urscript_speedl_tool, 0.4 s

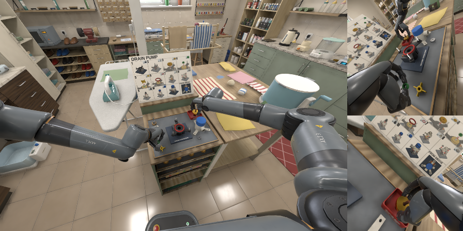R 155 561 593, -1 100 0, -46 0 89, 37, tips 17 20 123, 26 73 125, 6 73 124, -13 40 60. L -87 553 338, 0 100 0, -38 -1 -92, 4, tips 17 -32 108, 25 -60 108, 6 -46 63, -14 -43 56. Base. Head -6 46. Camera 619, 0 71 70, 100 0 0

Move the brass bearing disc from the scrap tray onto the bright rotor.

speedl(in_tool([-0.001, 0.001, -0.033, 0.00, 0.00, 0.00]), a=5) # right
rq_move(194) # right
set_thumb([0.000, 0.000, 0.000]) # right
set_index([0.000, 0.000, 0.000]) # right
set_middle([0.000, 0.000, 0.000]) # right
set_ring([0.000, 0.003, -0.002]) # right
speedl(in_tool([0.000, 0.000, 0.000, 0.00, 0.00, 0.00]), a=5) # left
rq_move(255) # left
set_thumb([0.000, 0.000, 0.000]) # left
set_index([0.000, 0.000, 0.000]) # left
set_middle([0.000, 0.000, 0.000]) # left
set_ring([0.000, 0.000, 0.000]) # left
set_base([0.000, 0.000, 0.000])
set_head([0.00, 0.00])
